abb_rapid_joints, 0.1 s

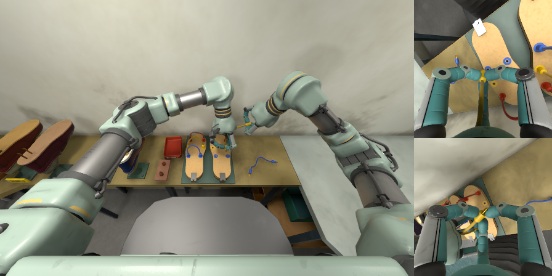R joints 60 40 -43 120 109 -125 -105, 517 -171 186, 39 25 -89, -76 -45 -46, 13, tips 0 -16 132, 11 6 132, -13 8 131. L joints 81 3 -81 74 136 -114 18, 456 -82 112, -31 -14 -94, 0 99 -15, 8, tips 0 11 131, 11 -6 131, -11 -5 131. Torso joints 369. Base. Head 0 49. Camera 105 -2 581, 66 0 -75, 0 -100 0
T_ROB_R: MoveAbsJ [60.4,39.8,-42.9,120.3,109.4,-125.0,-104.7], vmax, fine, tool0;
T_ROB_R: g_MoveTo 13.0;
T_ROB_R: Set_thumb [0.0,-15.6,132.3];
T_ROB_R: Set_index [11.5,6.2,131.7];
T_ROB_R: Set_middle [-12.6,7.8,131.5];
T_ROB_L: MoveAbsJ [80.6,2.7,-81.4,74.4,135.6,-113.7,18.0], vmax, fine, tool0;
T_ROB_L: g_MoveTo 7.6;
T_ROB_L: Set_thumb [0.0,11.5,131.4];
T_ROB_L: Set_index [10.5,-5.8,131.2];
T_ROB_L: Set_middle [-10.6,-5.5,131.0];
Set_torso [369.4];
Set_base [0.0,0.0,0.0];
Set_head [0.0,48.7];

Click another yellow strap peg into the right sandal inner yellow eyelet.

T_ROB_R: MoveAbsJ [58.0,39.4,-41.5,120.2,107.1,-121.5,-100.0], vmax, fine, tool0;
T_ROB_R: g_MoveTo 0.0;
T_ROB_R: Set_thumb [0.0,-10.6,129.4];
T_ROB_R: Set_index [11.0,2.7,130.4];
T_ROB_R: Set_middle [-11.2,5.0,129.7];
T_ROB_L: MoveAbsJ [80.8,3.3,-79.8,75.1,132.5,-116.6,9.6], vmax, fine, tool0;
T_ROB_L: g_MoveTo 0.0;
T_ROB_L: Set_thumb [0.0,-2.1,120.1];
T_ROB_L: Set_index [-9.4,5.6,112.7];
T_ROB_L: Set_middle [9.4,3.5,115.0];
Set_base [-0.1,-0.1,0.0];
